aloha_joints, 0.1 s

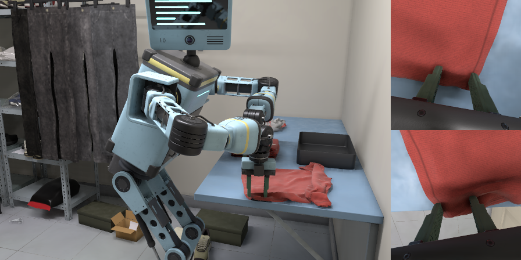R joints 105 57 -94 118 78 -82 -38, 431 -262 843, 1 -1 -100, 98 19 0, 44. L joints 115 11 -105 110 83 -76 20, 375 -10 844, 1 0 -100, -98 -18 0, 44. Torso joints 412. Base. Camera 567 -1427 1361, -29 93 -25, 96 29 0
[2.005, 0.197, -1.834, 1.919, 1.450, -1.324, 0.352, 0.40, 1.832, 0.994, -1.634, 2.066, 1.358, -1.431, -0.671, 0.40, 0.412, 0.000, 0.000, 0.000]

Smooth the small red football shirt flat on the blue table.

[2.002, 0.197, -1.836, 1.918, 1.447, -1.322, 0.352, 0.40, 1.829, 0.993, -1.635, 2.065, 1.356, -1.429, -0.671, 0.40, 0.412, 0.000, 0.000, 0.000]
